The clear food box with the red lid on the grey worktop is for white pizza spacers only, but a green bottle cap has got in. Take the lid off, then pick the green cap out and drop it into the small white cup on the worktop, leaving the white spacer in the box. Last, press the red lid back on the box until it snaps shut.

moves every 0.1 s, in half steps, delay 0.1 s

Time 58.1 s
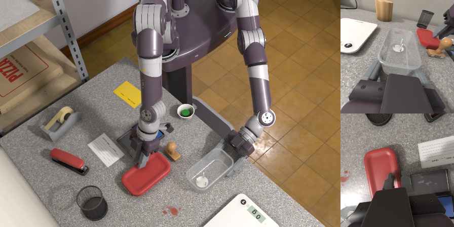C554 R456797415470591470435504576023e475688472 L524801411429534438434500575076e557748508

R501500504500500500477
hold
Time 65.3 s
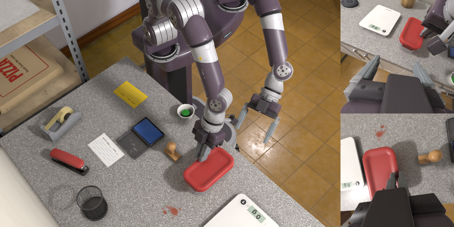C554 R510785413473591468436508576011e501684474 L551780429457564437417500556093e562706523

R504498499508500506500
R502498500508500506500
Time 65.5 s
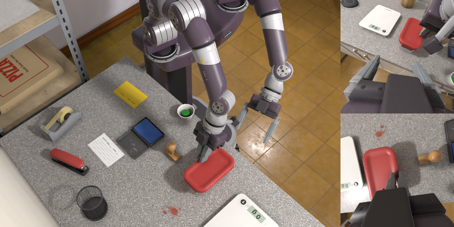C554 R510785412471591470436504576011e502685473 L551780429457564437417500556093e562706523

R500500500
R501502504500500502512
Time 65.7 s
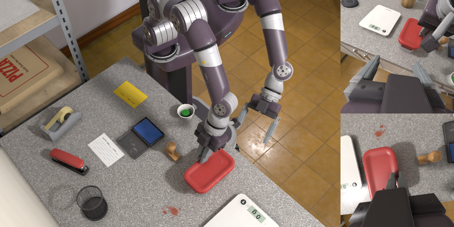C554 R510786412469591473435501576011e503686472 L551780429457564437417500556093e562706523

R501500504
hold
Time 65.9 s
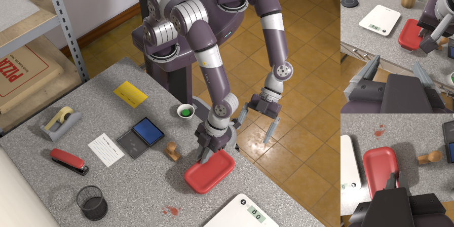C554 R510786412469591473435500576023e503686471 L551780429457564437417500556093e562706523

hold
R499496502
R499484502
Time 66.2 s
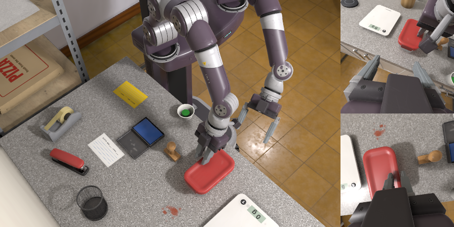C554 R510786412469591473435500576023e503686471 L551780429457564437417500556093e562706523

R501472504500498500540
R506474507495498495540
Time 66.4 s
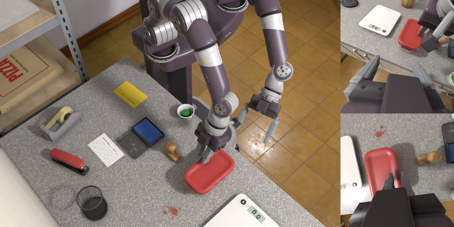C554 R510784412469591473435500576023e503685472 L551780429457564437417500557093e562706523

R511480510488498493540
R506488509491500496521
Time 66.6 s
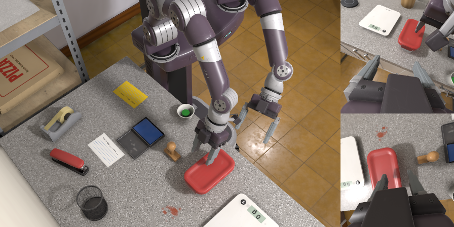C554 R511782412471591470435504576065e502683474 L551780429457564437418500557093e562706523

R501494506498500499500
hold
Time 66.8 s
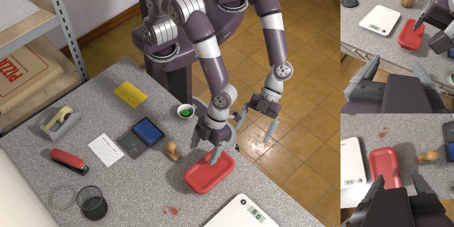C554 R512781413472590467435507575077e501682476 L551780429457564437418500557093e562706523

hold
hold
